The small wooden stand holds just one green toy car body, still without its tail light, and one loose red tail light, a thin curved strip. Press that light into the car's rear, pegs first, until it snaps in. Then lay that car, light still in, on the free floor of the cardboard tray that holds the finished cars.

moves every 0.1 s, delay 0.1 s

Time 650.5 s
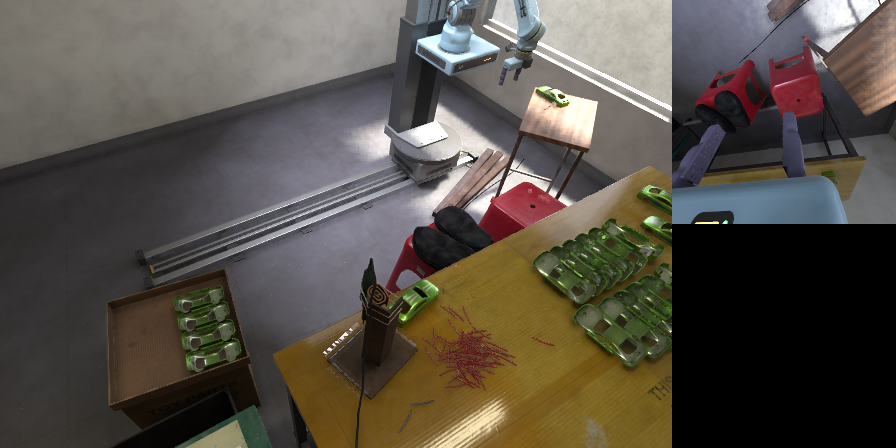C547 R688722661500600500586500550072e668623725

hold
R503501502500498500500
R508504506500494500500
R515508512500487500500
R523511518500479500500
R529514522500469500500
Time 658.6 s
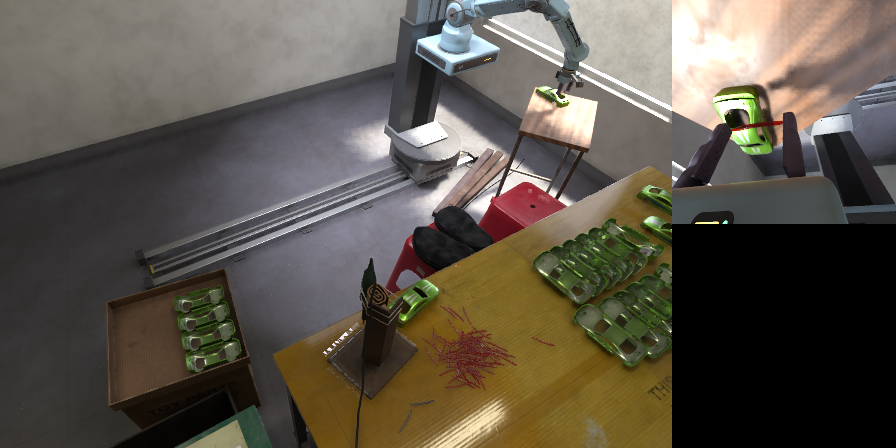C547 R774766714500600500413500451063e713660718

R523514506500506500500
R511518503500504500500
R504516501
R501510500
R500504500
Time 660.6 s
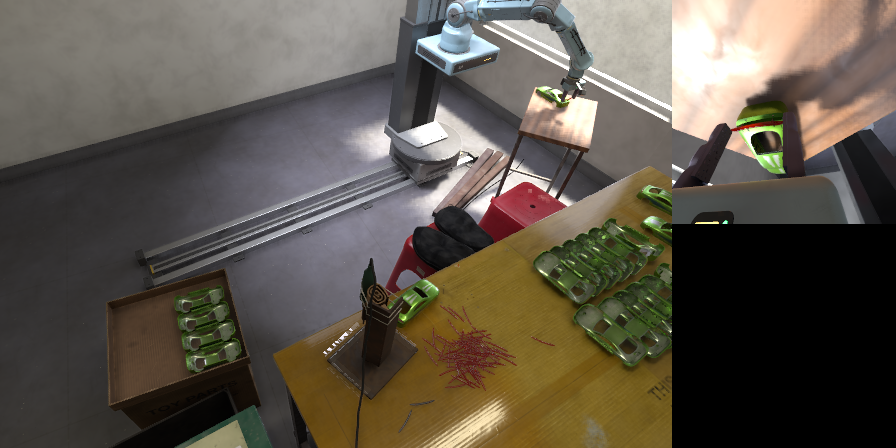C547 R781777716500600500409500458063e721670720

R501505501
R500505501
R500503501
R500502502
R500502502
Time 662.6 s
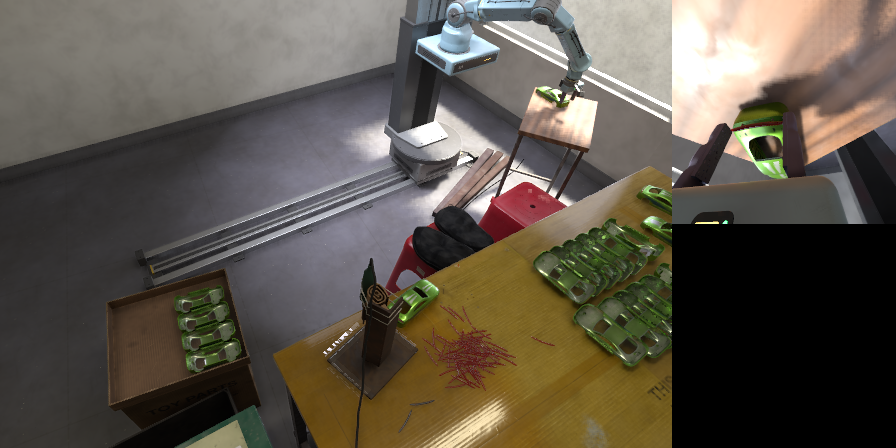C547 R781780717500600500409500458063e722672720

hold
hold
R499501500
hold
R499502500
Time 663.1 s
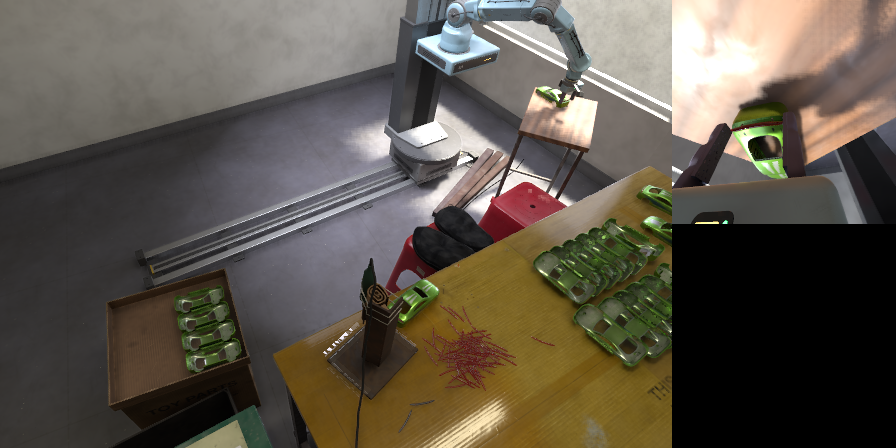C547 R780780717500600500409500458063e722671720

hold
hold
R499501500499498500500
R499501499499497500500
R500500500
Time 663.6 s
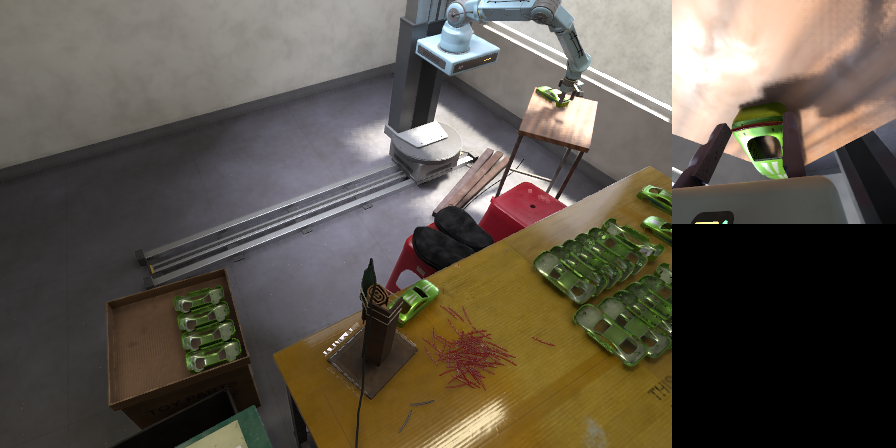C547 R780780717500600500410500456063e722671720

hold
R501500501
R501500501
hold
R501500501
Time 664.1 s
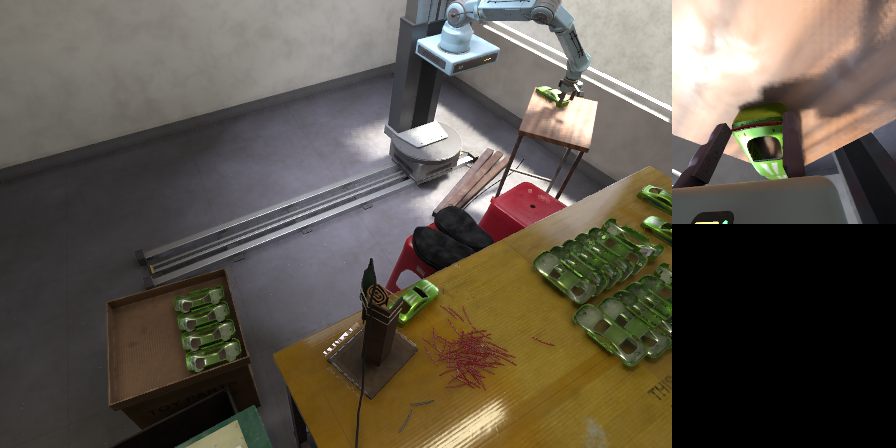C547 R780780718500600500410500456063e722671720

R501500501
hold
R501500500
R501501500
hold
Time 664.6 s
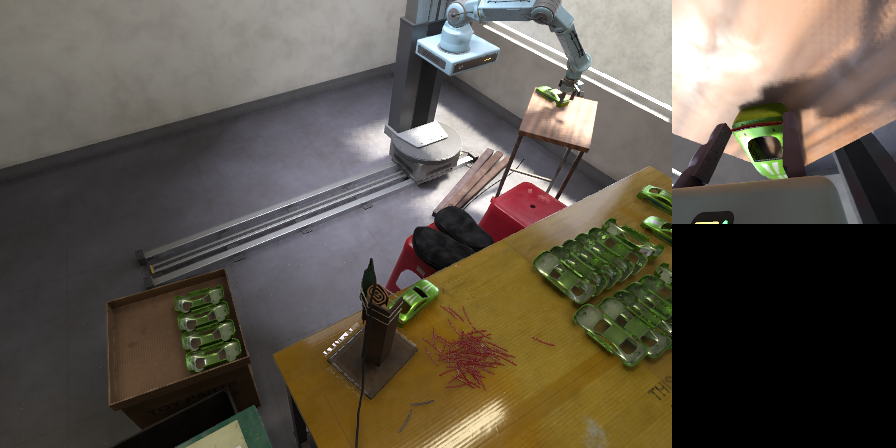C547 R781780718500600500410500456063e722672720

hold
hold
R500500500500500500510
R500500500500500500505
hold
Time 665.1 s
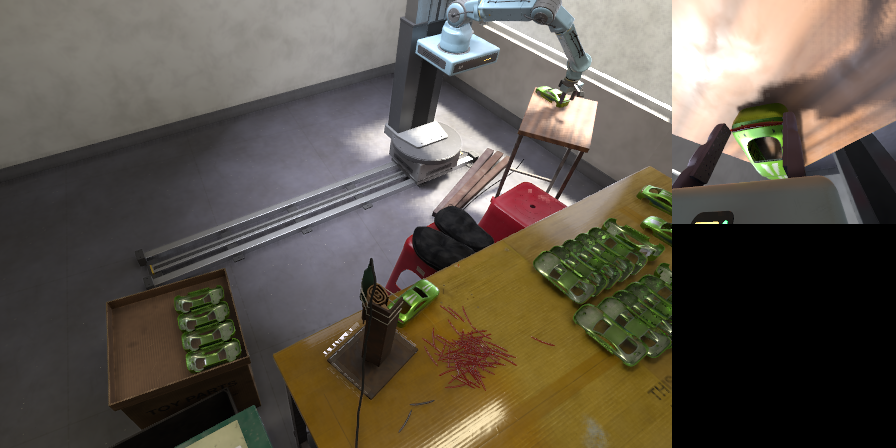C547 R781780718500600500410500456072e722672720

hold
hold
R499499500
R501496500
R505493501
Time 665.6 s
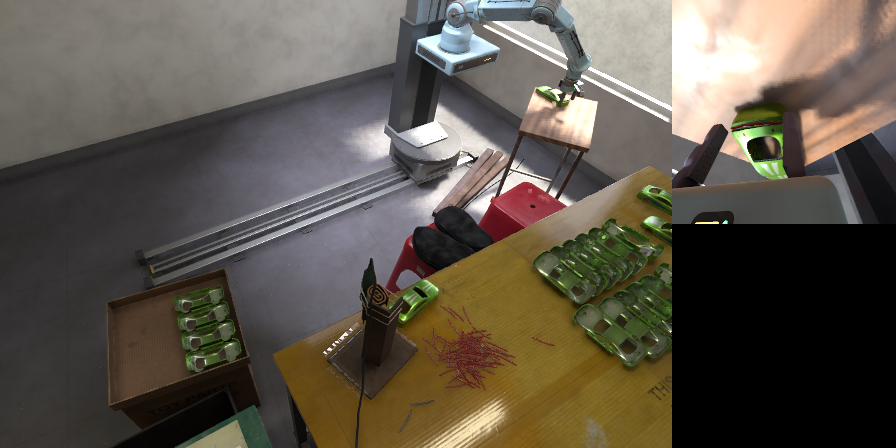C547 R781780718500600500410500456068e722671720

R512493504
R519496507500500501500
R520501507
R514506505
R507507502
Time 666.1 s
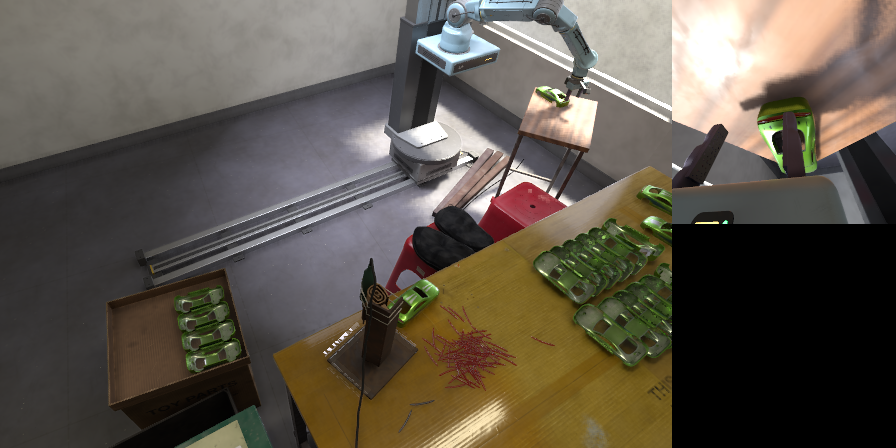C547 R789779721499600500410499456068e727674724

R503505500
R501506500
R500507500
R500509500
R500511500
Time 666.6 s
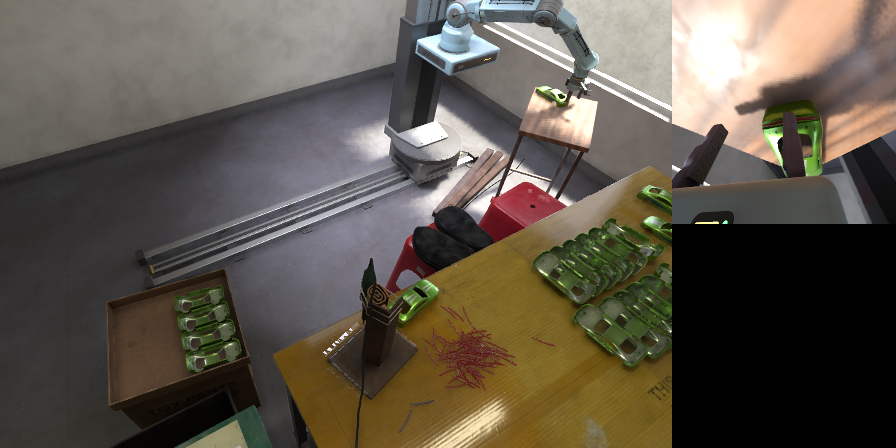C547 R790780721500600499410499456068e728676724

R500513500
hold
hold
R500507500
R500500500
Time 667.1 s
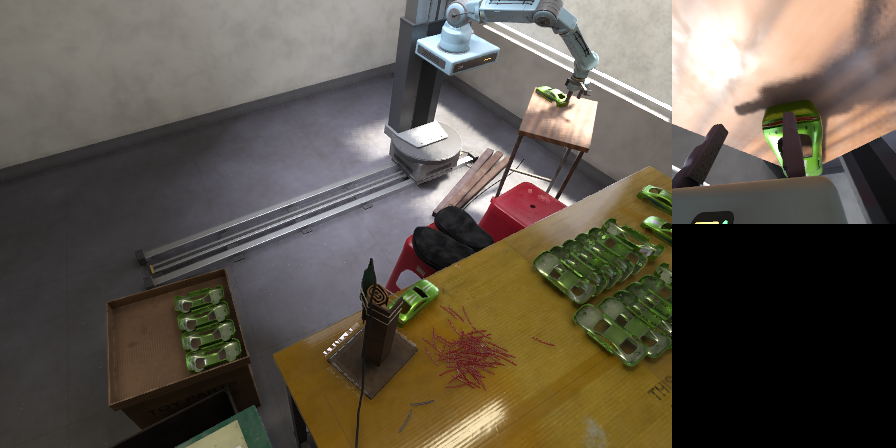C547 R790780721499600500410499456068e728676724

R499492501
R496485504
R488483512
R480487519
R475492523
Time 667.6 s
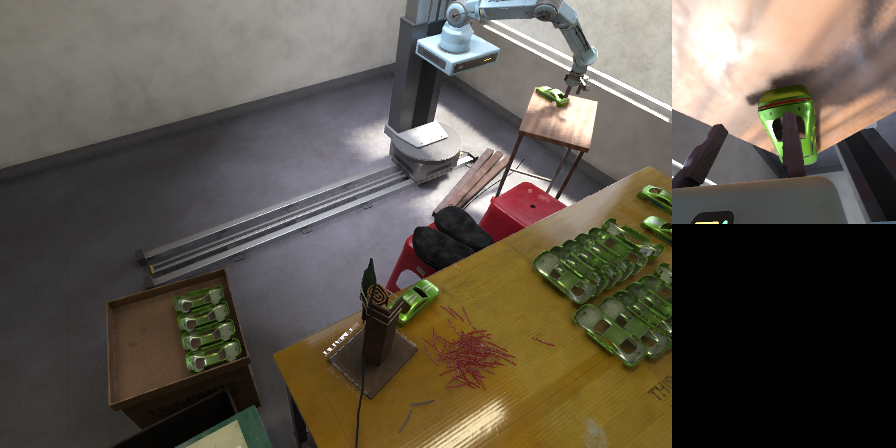C547 R785774726500600500410500456068e725667725

R475497523
R479500520
R483501516
R488502511
R493501507
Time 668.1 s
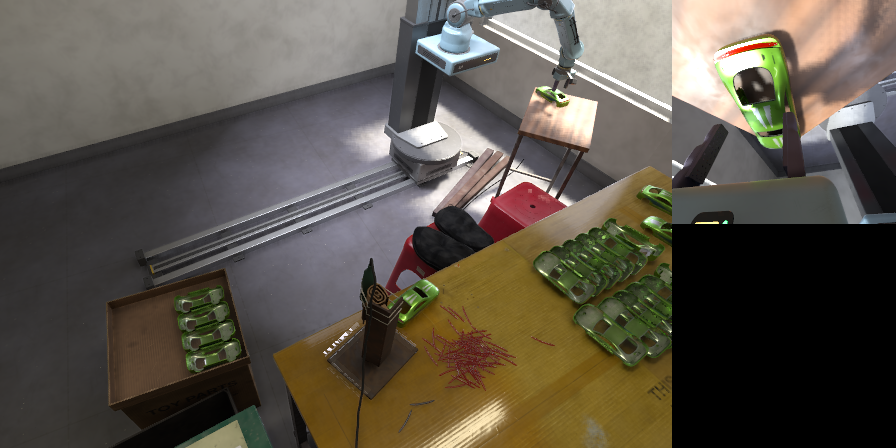C547 R774773735500600500410500456068e723659728

hold
R499500501
hold
hold
hold
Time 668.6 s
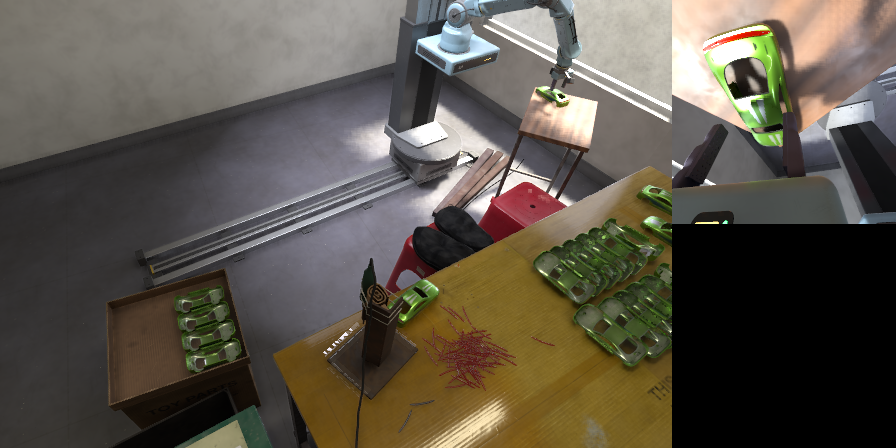C547 R773773736500600500410499456068e723658728

R500504500500500500494
R500508500
R500512500
R500513500
R500511500
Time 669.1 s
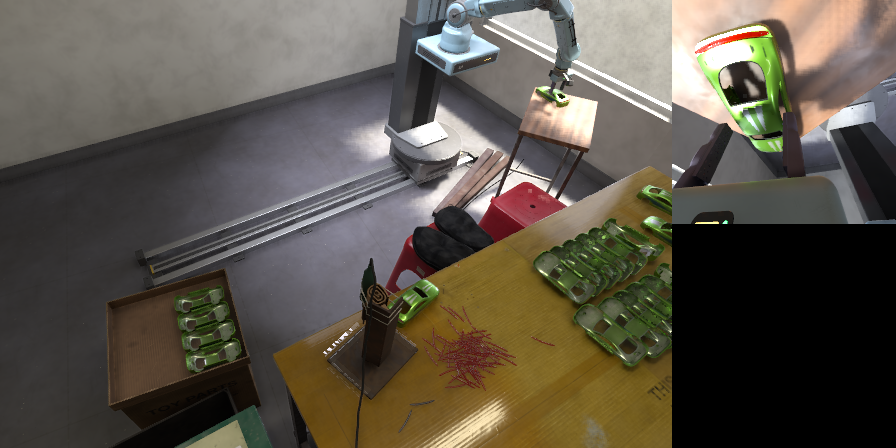C547 R773778736500600500410499456062e725661728

R500507499
R500503499
hold
R500500500500499500477
hold
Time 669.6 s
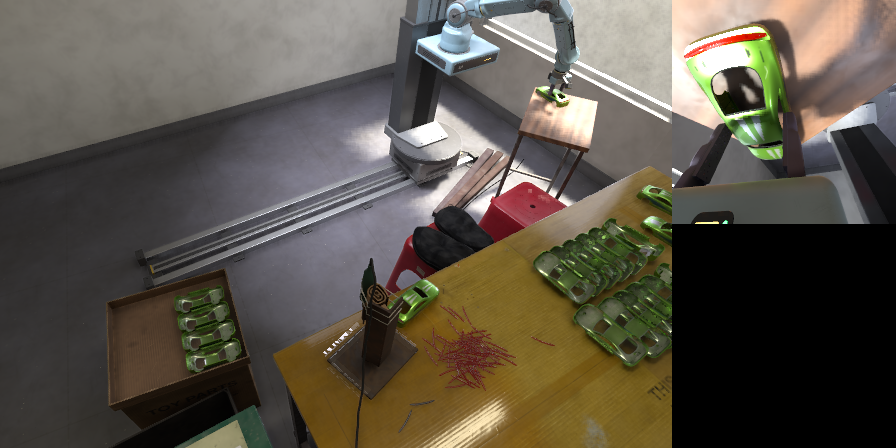C547 R773780736499600500411499455056e725663728

hold
hold
hold
hold
hold
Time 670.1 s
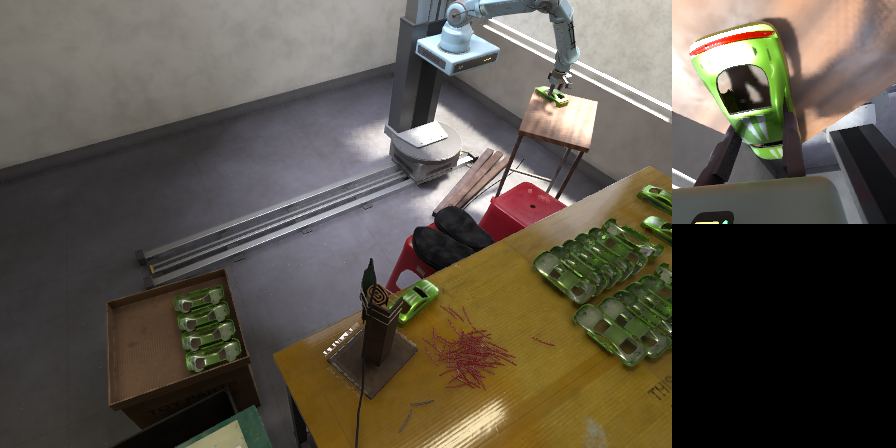C547 R773780736499600500411499455046e725663728

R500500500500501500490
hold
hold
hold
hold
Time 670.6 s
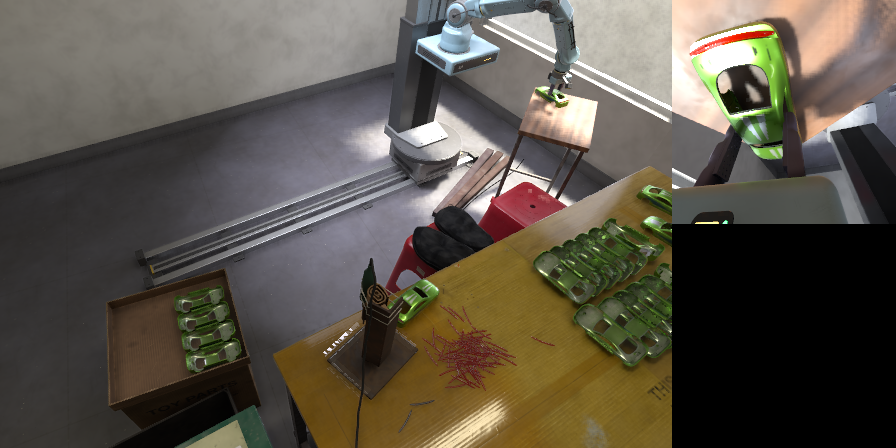C547 R773780736499600500410499456046e725663728

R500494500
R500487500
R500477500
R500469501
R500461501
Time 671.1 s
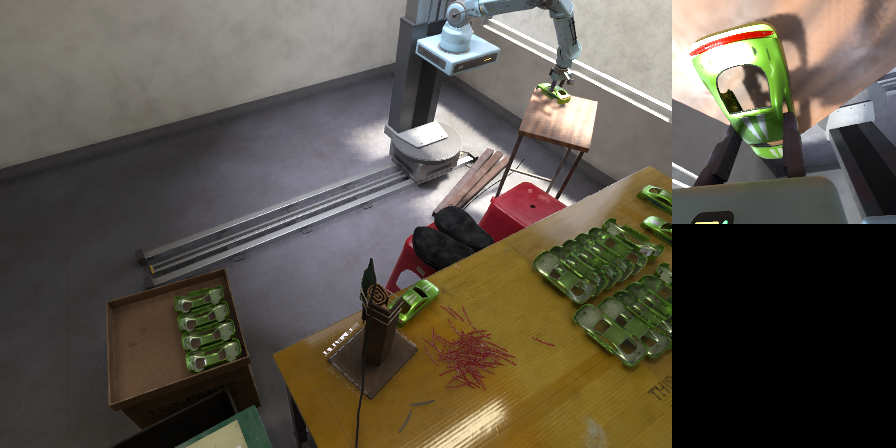C547 R773771736500600500410500456047e722656729

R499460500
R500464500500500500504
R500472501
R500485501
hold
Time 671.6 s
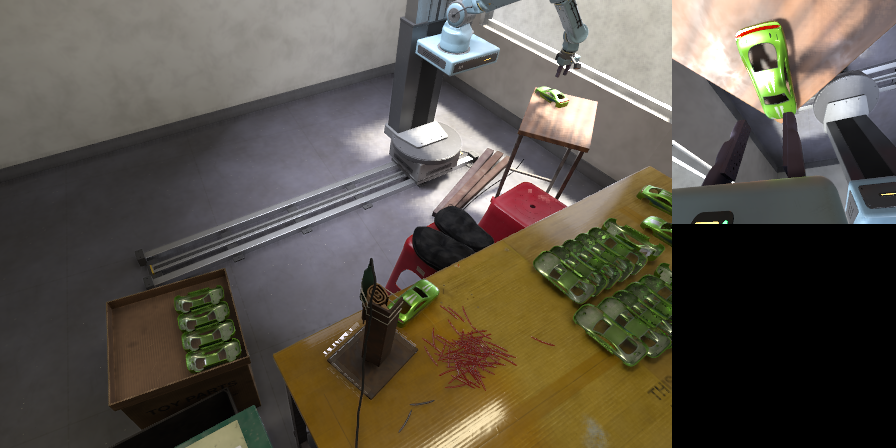C547 R773754736500600499410500456040e715646731

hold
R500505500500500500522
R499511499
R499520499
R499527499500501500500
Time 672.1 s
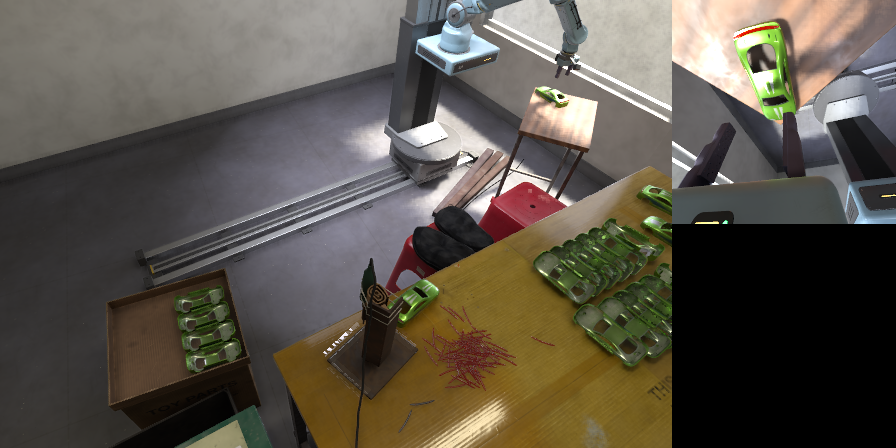C547 R773759736500600500410500456062e717648730

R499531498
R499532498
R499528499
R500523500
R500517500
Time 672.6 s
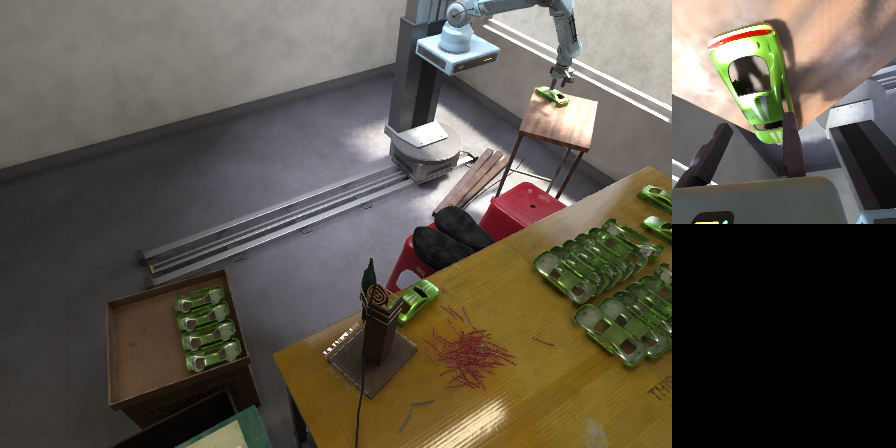C547 R772774735500600500410500457062e723658728

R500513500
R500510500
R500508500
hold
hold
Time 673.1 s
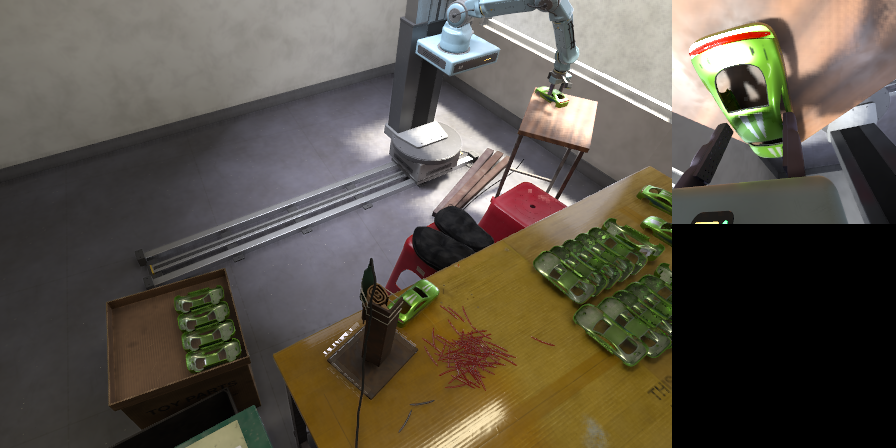C547 R773779735500600500410500457062e725662728

R500500500500500500478
hold
hold
hold
hold
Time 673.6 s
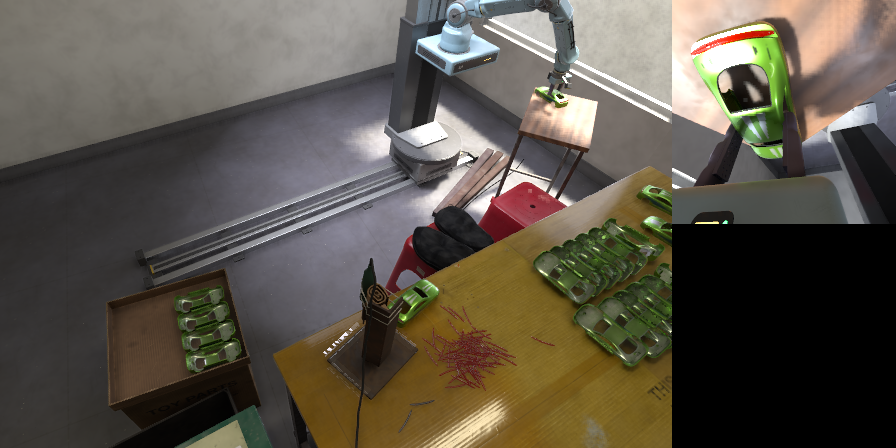C547 R773779735500600500410500457046e725662728

hold
hold
R500500500500500500490
hold
hold
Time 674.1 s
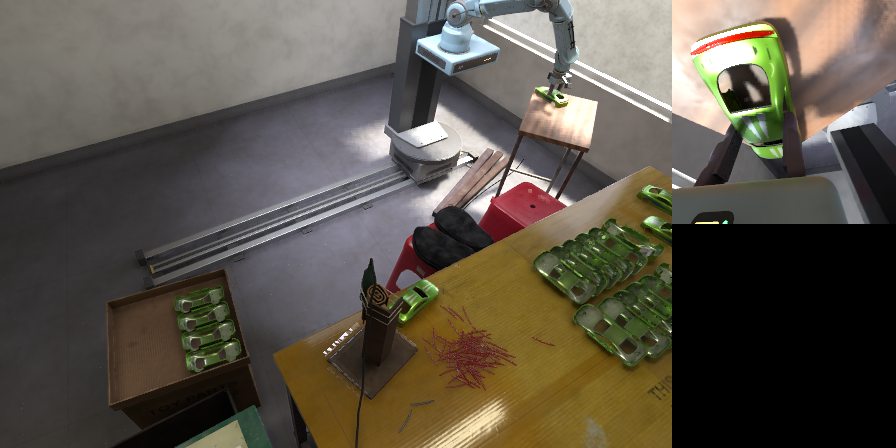C547 R773779735500600499410499457046e725662728

hold
hold
R500494500
R500487500
R500476500
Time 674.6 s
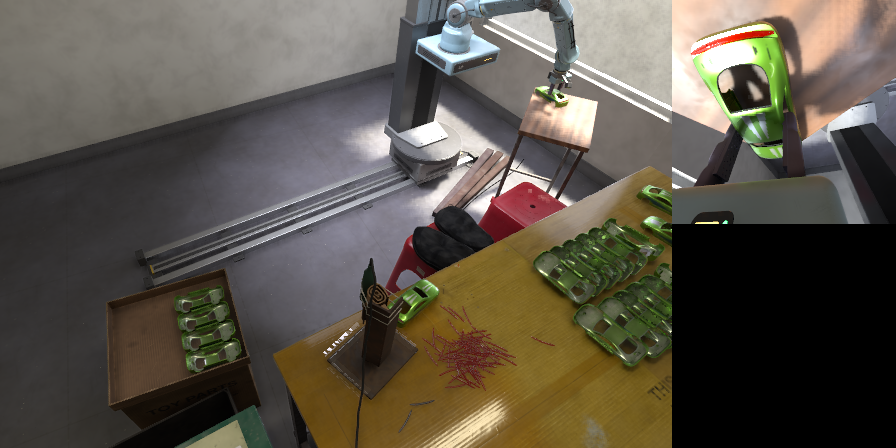C547 R772777735500600499410499457046e724660728

R500468500
R500461500
R500460500
R500463500
R500471500501500500500
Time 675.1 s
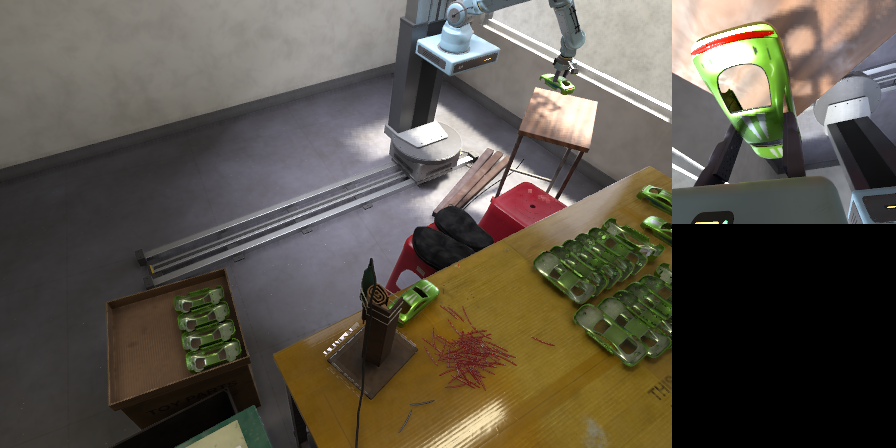C547 R772756735500600499410500457046e716647730

R500480500
R500488499
R501494501
hold
hold
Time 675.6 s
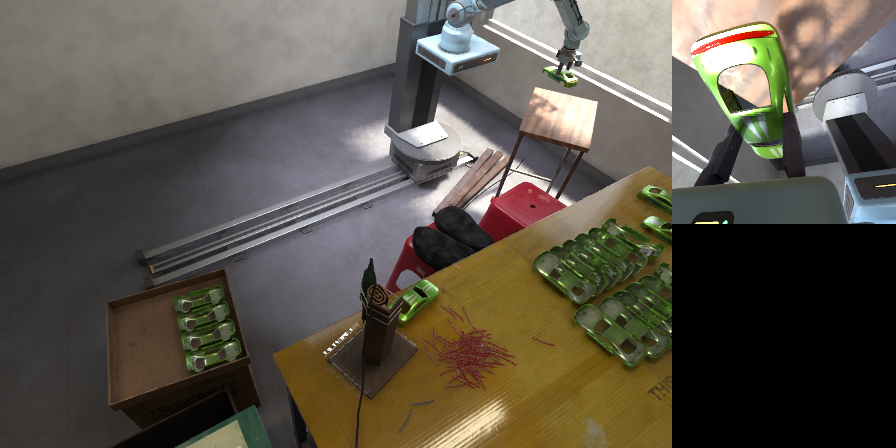C547 R773752735500600500410500457046e714644730

hold
B500499500
B500495498
B500489496
R499499499 B500483494
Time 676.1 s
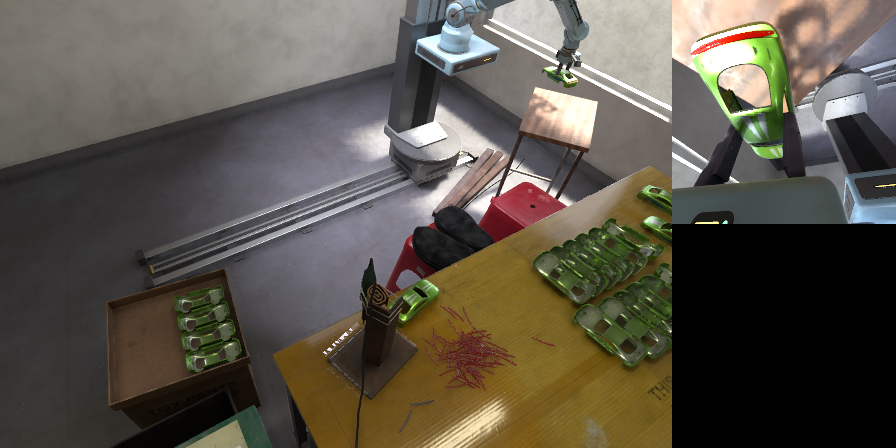C547 R770752734500600500410500457046e712644729

B500477492
B500471490
B501466489
B502461487
B501457485
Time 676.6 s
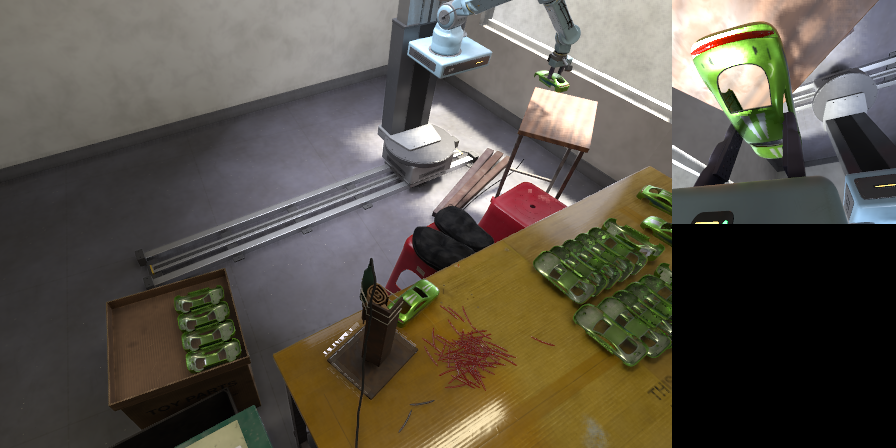C547 R754752720500600500408500461046e695644718

B502452483
B503447482
B504443480
B505439479
B506437478
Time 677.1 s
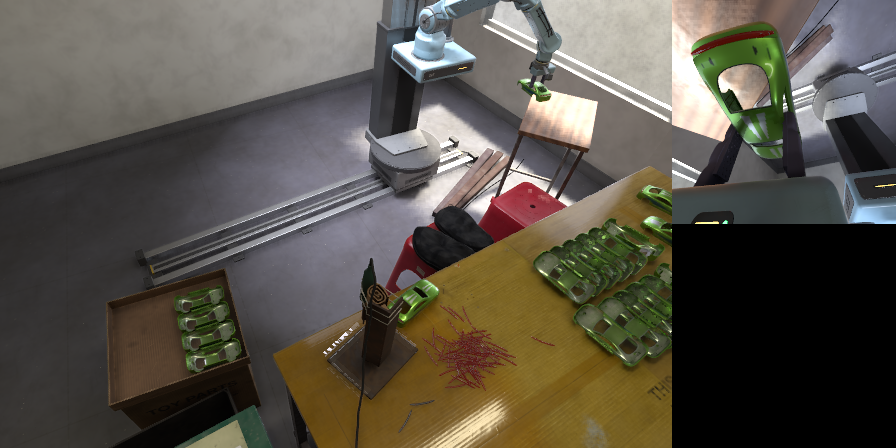C547 R719752694500600500405500468046e664644699

B508434478
B510431477
B511430476
B512428475
B513428475
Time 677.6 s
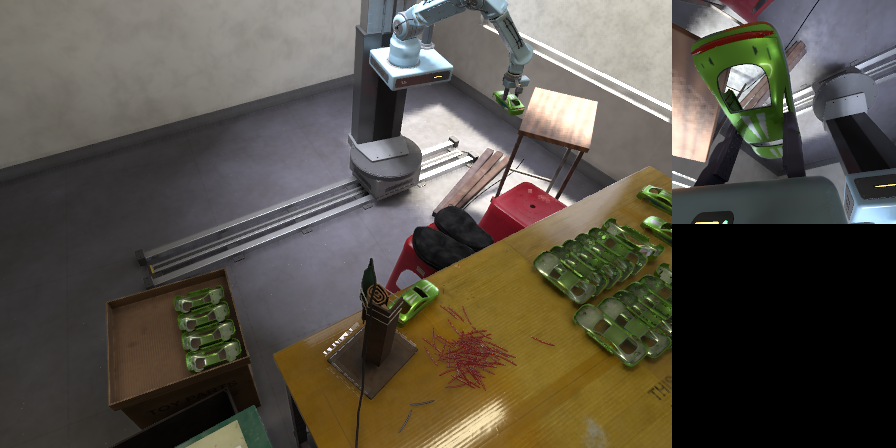C547 R683752668500600500403500476046e624644675

B515427475
B517428475
B518429475
B519429475
B519431475
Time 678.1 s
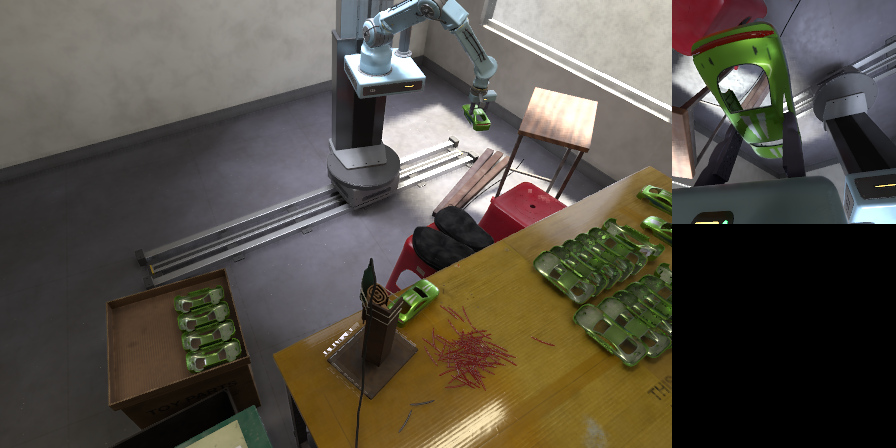C547 R639752638500600500401500485046e582644650

B520434476
B521437477
B521440479
B521444480
B521447481
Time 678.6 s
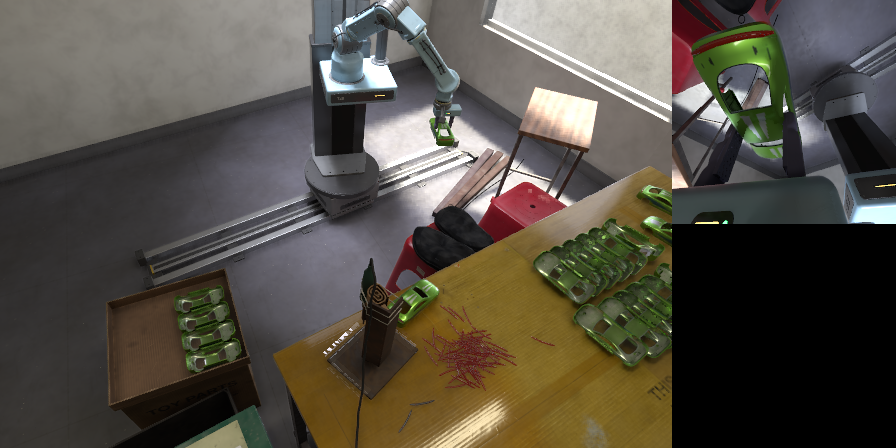C547 R600752612500600500400500494046e543644629

B520451481
B518456483
B517460485
B516465487
B514470488
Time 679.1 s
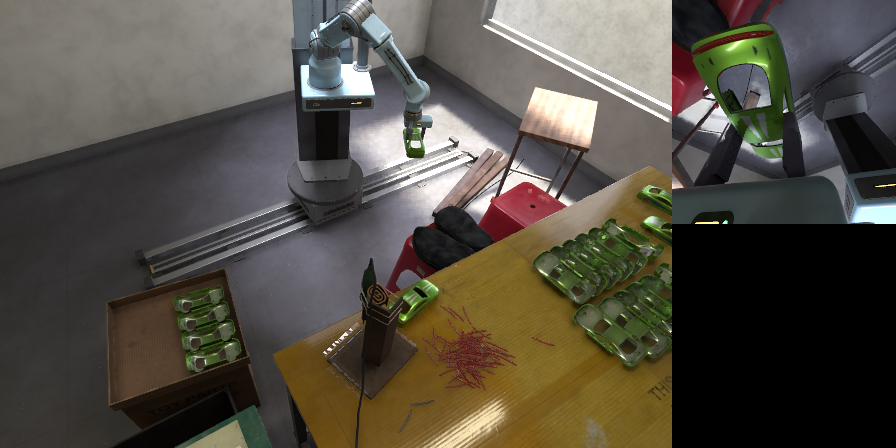C547 R569752592500600500400500500046e516644614

B512475490
B510480492
B508485494
B505490496
B502495499
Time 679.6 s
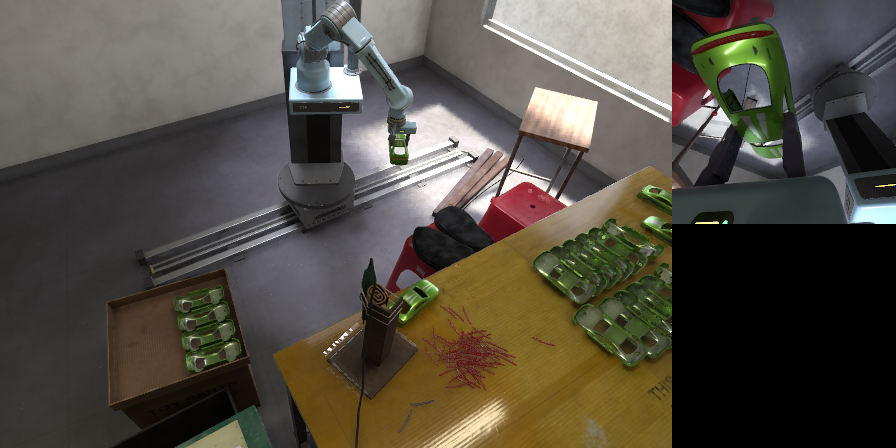C547 R558752585500600500400500502046e503644608

B501497499
B503495498
B506490496
B508484494
B511478492
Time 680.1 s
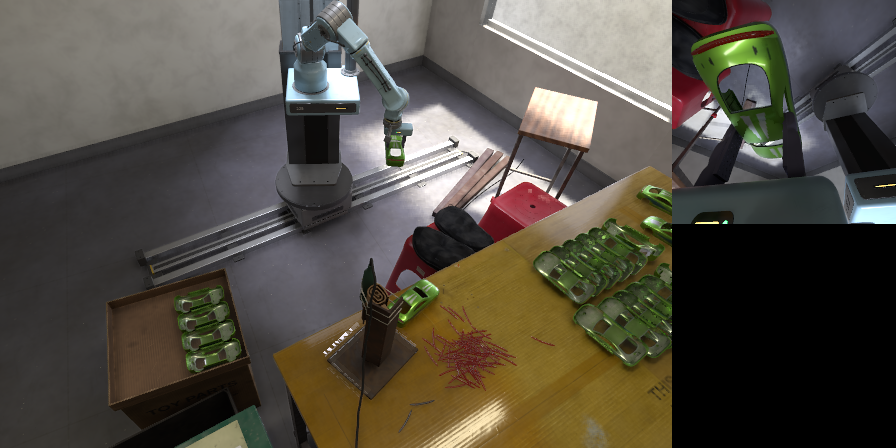C547 R552752582500600500400500504046e498644605

B514473490
B517469488
B519465486
B522461485
B525457483
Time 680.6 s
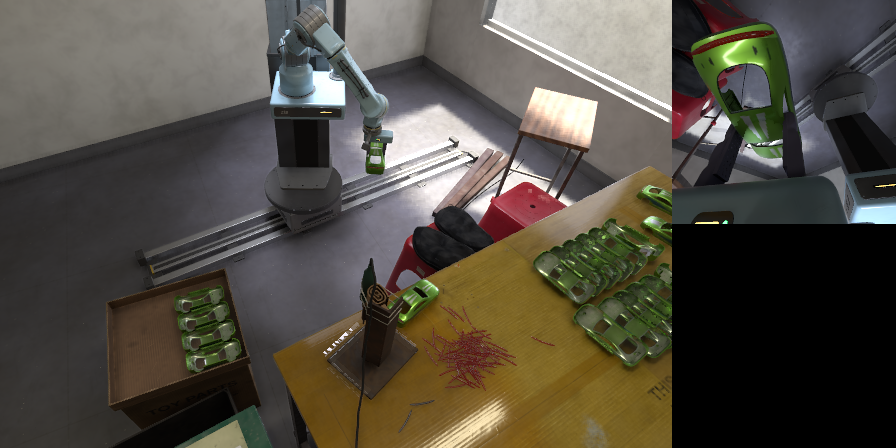C547 R530752568500600500400500508046e477644594

B527454482
B530451481
B532448479
B535445478
B538444477
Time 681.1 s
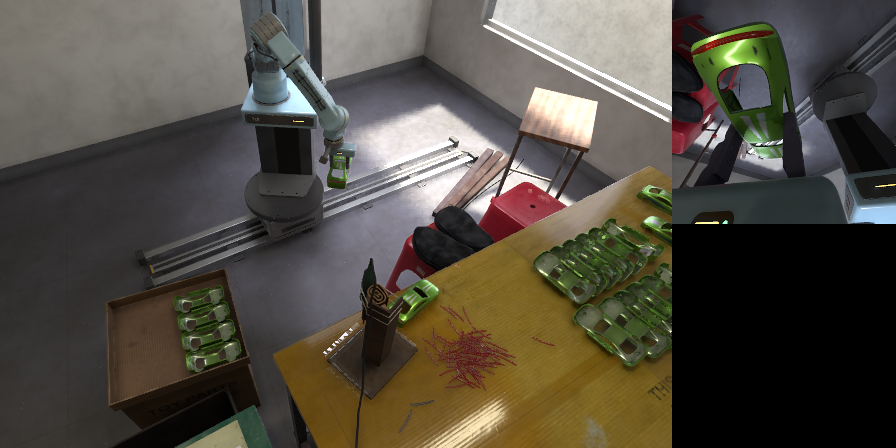C547 R493752547500600500401500516046e442644577

B540442477
B541442476
B544442475
B546442475
B546442475
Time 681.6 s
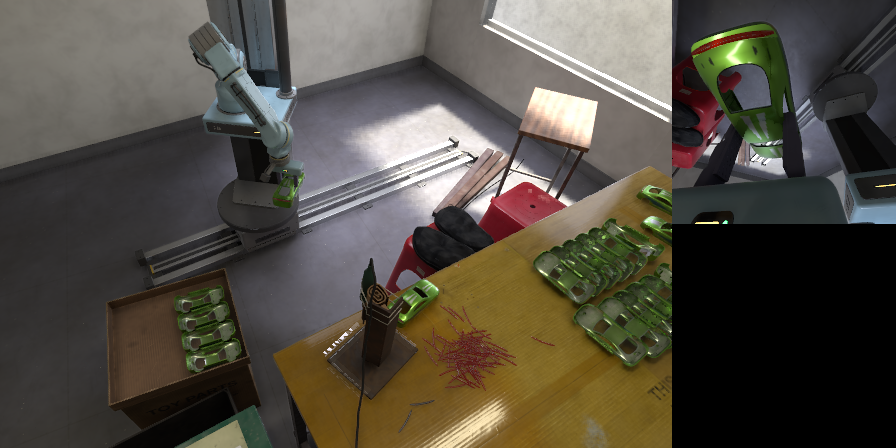C547 R447752521500600500403500525046e399644556

B547443475
B549445475
B549446476
B548449477
B548451477
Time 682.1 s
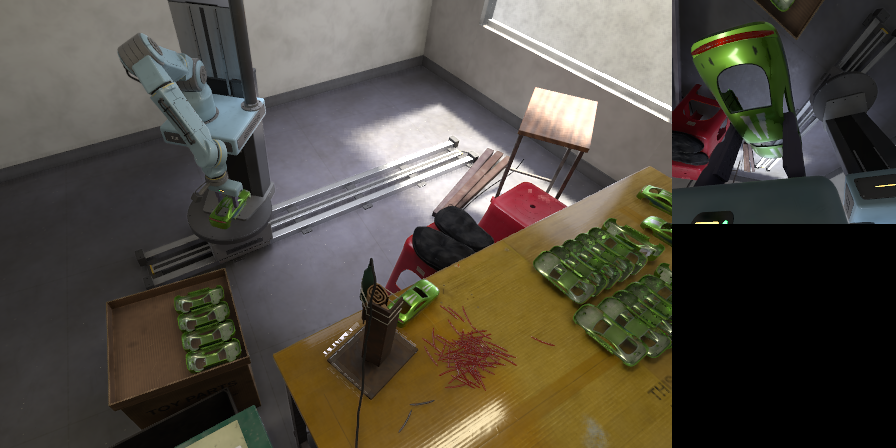C547 R397752495500600500406500534046e356644536

B547453477
B546456478
B545459480
B542463481
B539466482
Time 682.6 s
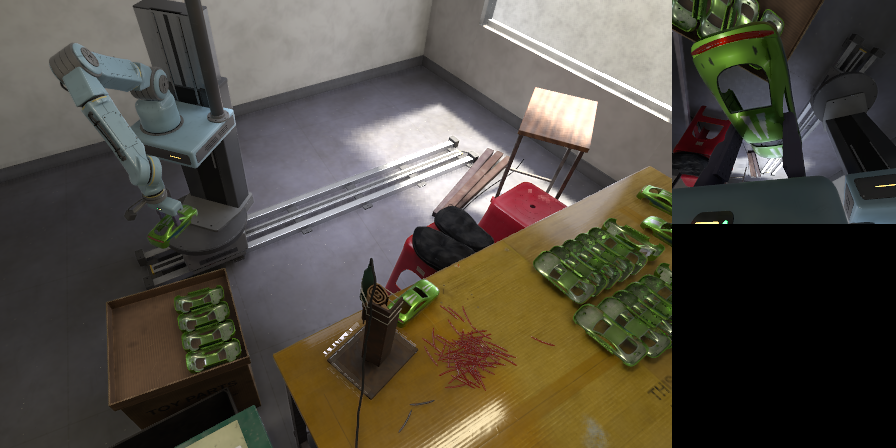C547 R361752477500600500409500541046e319644519

B535469484
B533473486
B530477487
B525480489
B521484491
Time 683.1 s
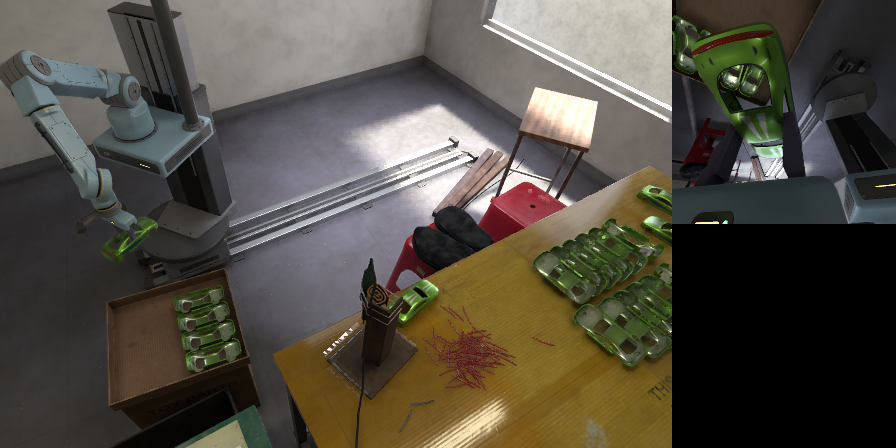C547 R332752464500600500411500546046e295644509

B517487493
B513490494
B508494496
hold
hold
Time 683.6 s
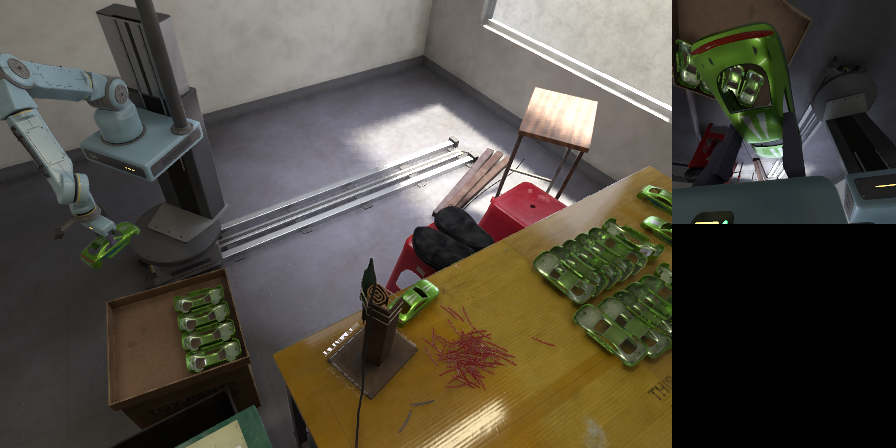C547 R325752461500600500412500547046e286644505

hold
hold
hold
R500501500
R500505500e500505500
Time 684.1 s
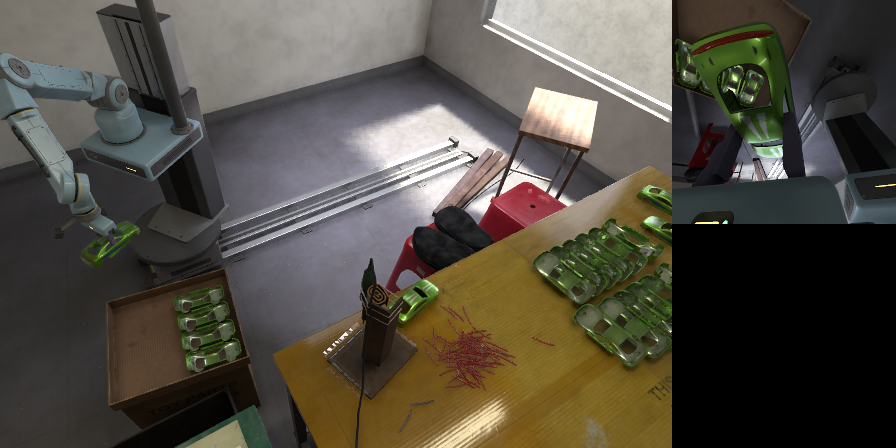C547 R325752461500600500412500547046e287644505

R500512500e500512501
R500518500e500519501
R500523500e500523500
R500527500e500525498
R501525500e500524498
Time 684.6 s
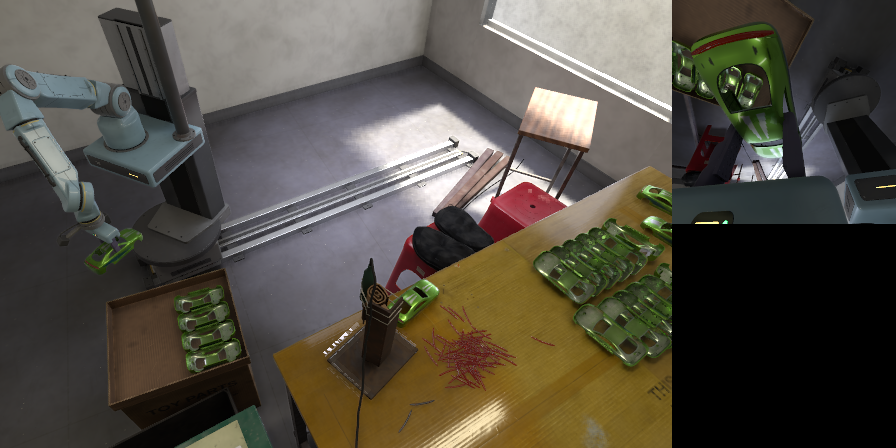C547 R325763461500600500412500547046e287655505

R501520500e500521500
R500520500e500521500
R500520500e500520501
R500520500e500521501
R500520500e499521501
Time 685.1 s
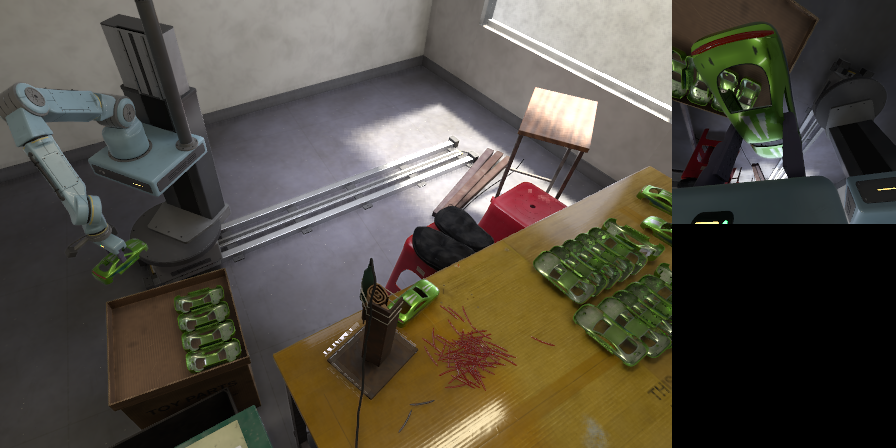C547 R325775461500600500412500547046e287666505

R500522500e499522500
R500520500e500521500
R500519500e500520501
R500516500e499518502
R500511500e499513502
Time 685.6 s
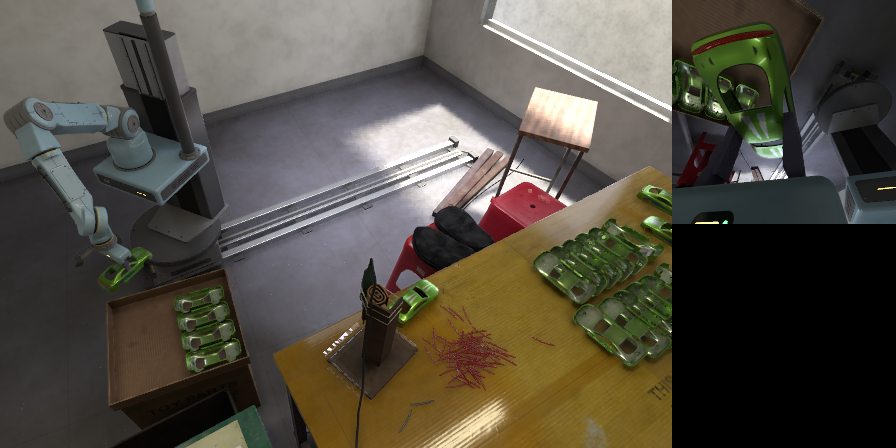C547 R325786461500600500412500547046e287677505

Re499506501
hold
hold
hold
hold
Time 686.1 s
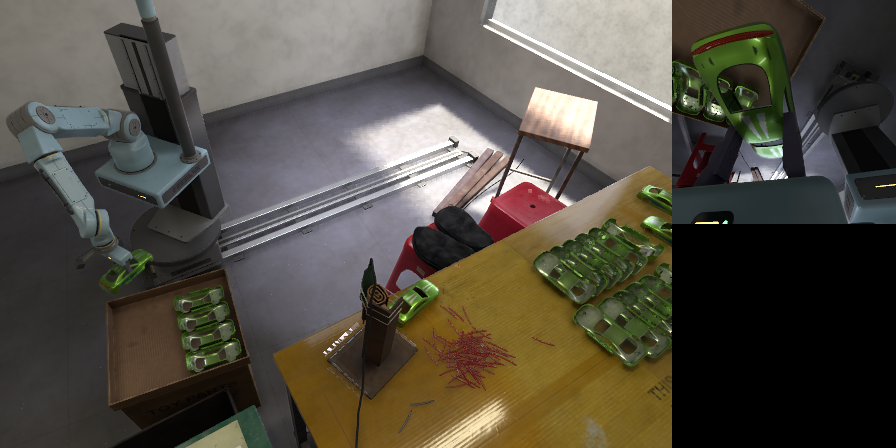C547 R325787461500600500412500547046e287679505

R501504496500498500500
R502510491500496500500
R503517485500493500500
R505522479500490500500
R506526475500486500500
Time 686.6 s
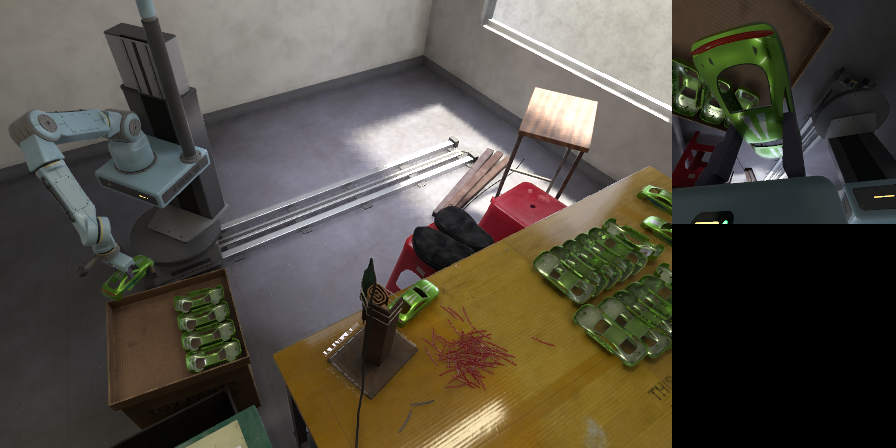C547 R327794455500600501407499538046e288687500

R506527473500483499500
R506527473499482499500
R506528475499482500500
R505528477499482500500
R505529478500482499500
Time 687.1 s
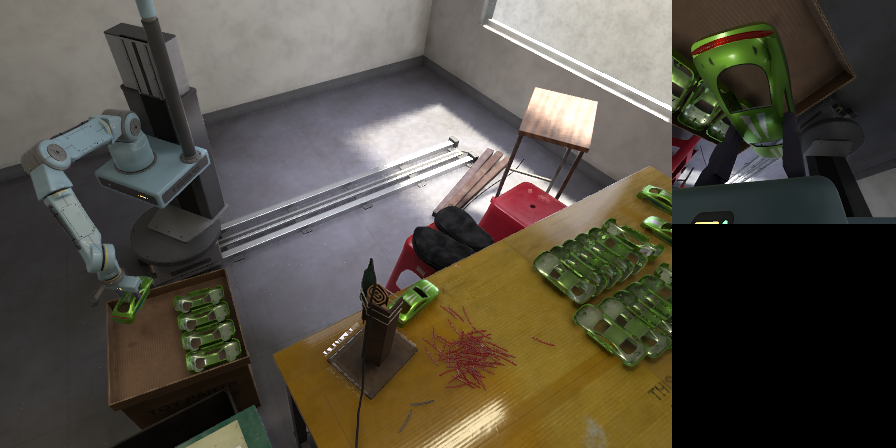C547 R330809441500600500400500506046e291706492

R505533480500482499500
R505538483500483500500
R504543487500487500500
R503544491500492500500
R500539496
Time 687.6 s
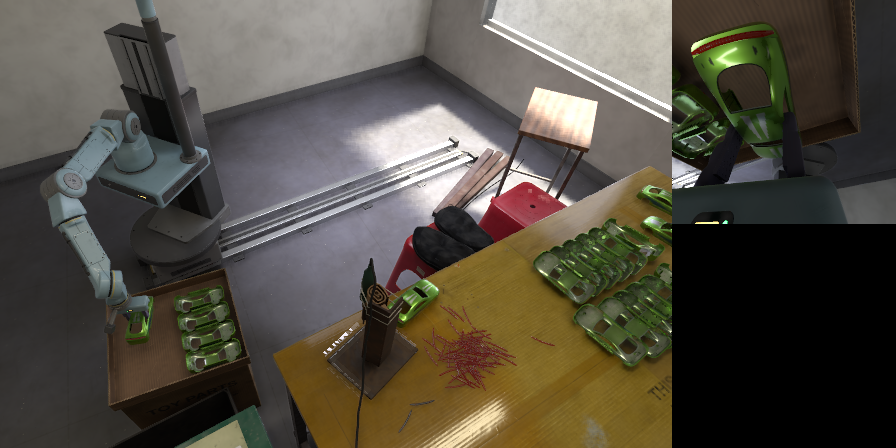C547 R332832432500600501402500479046e297729487

R500532499499499500500
R500523500
R500515500
R500507500
hold
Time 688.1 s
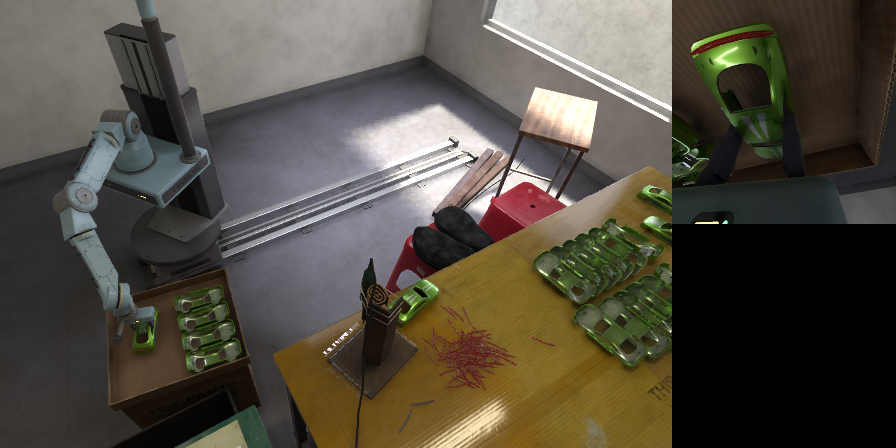C547 R332842432500600500402500479046e299739487

hold
hold
R500501501
R500503500
R500504500
